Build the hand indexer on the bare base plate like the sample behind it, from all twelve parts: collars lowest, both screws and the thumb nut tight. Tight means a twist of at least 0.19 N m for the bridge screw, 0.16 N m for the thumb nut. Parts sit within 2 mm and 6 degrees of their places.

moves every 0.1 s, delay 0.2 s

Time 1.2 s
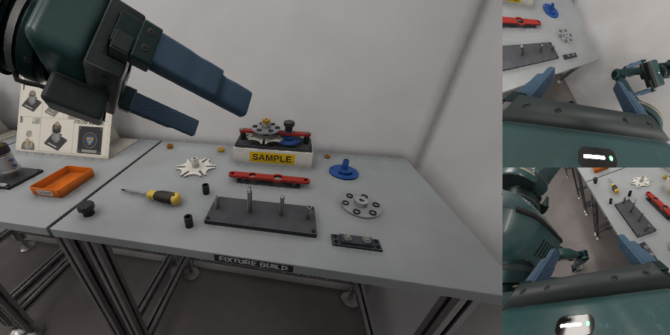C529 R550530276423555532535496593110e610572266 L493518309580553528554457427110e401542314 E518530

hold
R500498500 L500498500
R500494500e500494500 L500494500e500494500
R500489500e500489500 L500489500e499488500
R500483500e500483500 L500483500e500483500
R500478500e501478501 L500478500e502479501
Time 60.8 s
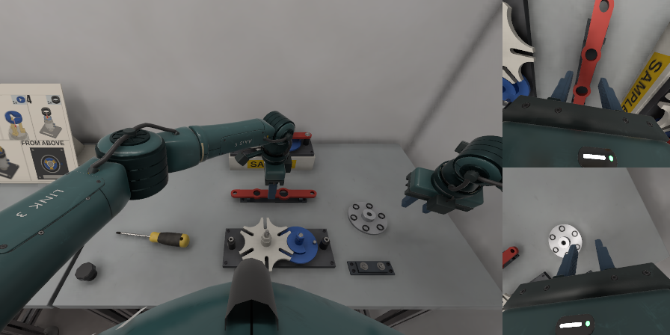C545 R600613332512595528592500461033e633556253 L518631357500600500501500600048e460558312 E500546

L499517500
L499511500
L500506500
hold
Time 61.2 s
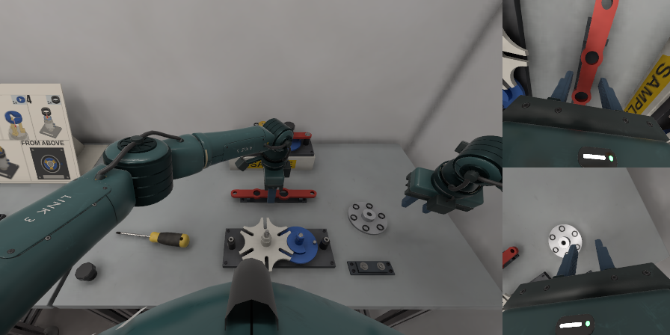C545 R600613332512595528592500461033e633556253 L518637357500600499501501600048e462561311 E500546

hold
L500500500500500500460
L500500500500500500460
L500500500500500500460
L500500500500500500461
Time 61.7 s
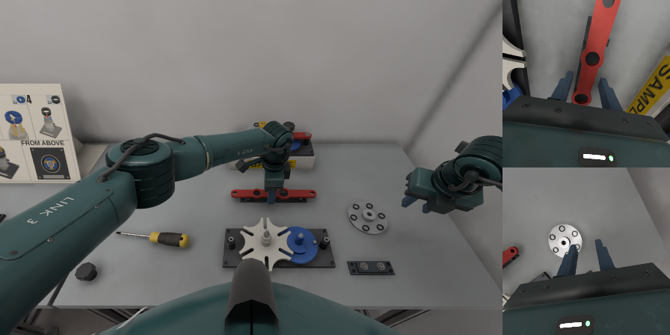C545 R600613332512595528592500461033e633556253 L518638357500600500501500600048e463561311 E500546

hold
hold
hold
hold
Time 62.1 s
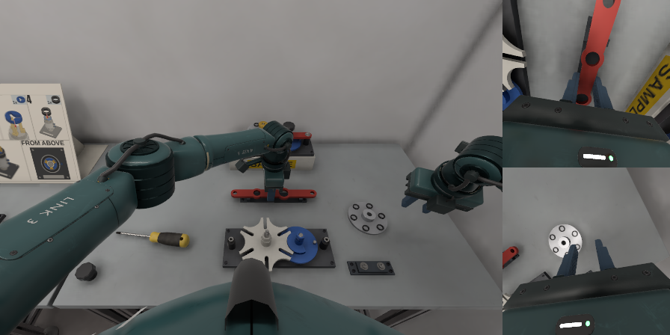C545 R600613332512595528592500461033e633556253 L518638357500600500501500600025e463561311 E500546

L500488500
L500474500
L501459497
L501454493500502500500
L501463491500512500500
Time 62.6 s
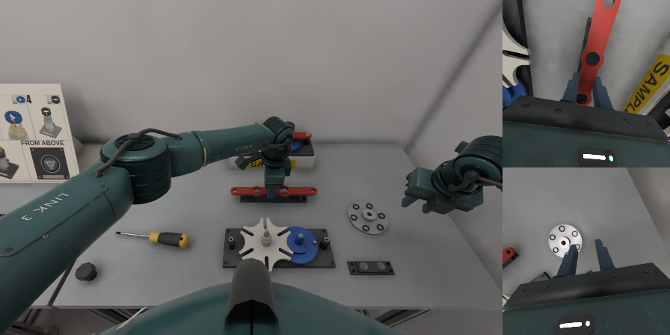C545 R600613332512595528592500461033e633556253 L518633357500600500501500600025e461559312 E500546

L501479490499523500500
L502491489499530500500
L502493488500534500500
L502495487500536500500
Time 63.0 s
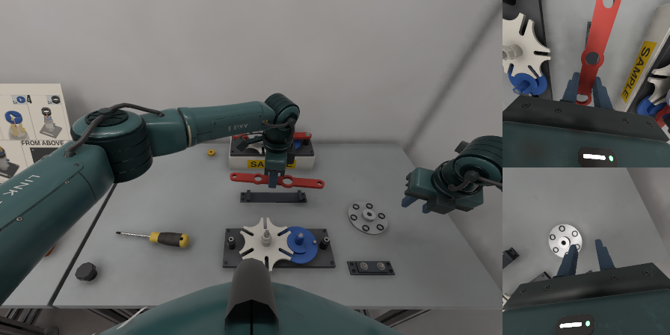C545 R600613332512595528592500461033e633556253 L518619353500600500517500598025e455551315 E500546

L501496486500536500500
L502498485499537500500
L502498484500536500500
L502498484500536500500
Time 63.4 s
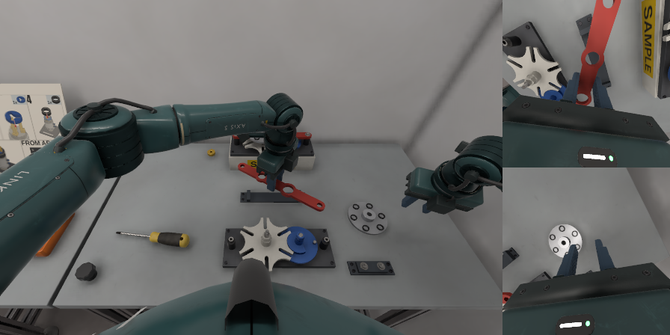C545 R600613332512595528592500461033e633556253 L519616348500600500563500578025e452550315 E500546

L502498484500536500500
L502498484499536501500
L502498483500536501500
L502498483500536500500
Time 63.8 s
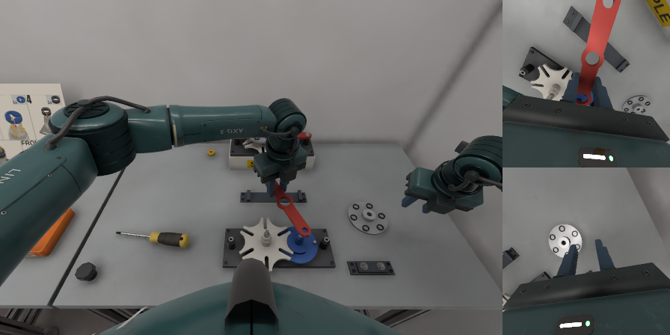C545 R600613332512595528592500461033e633556253 L519616341500600500593500536025e449549315 E500546

L502498484500537500500
L502498484499536500500
L502498484499536500500
L502499483500536500500
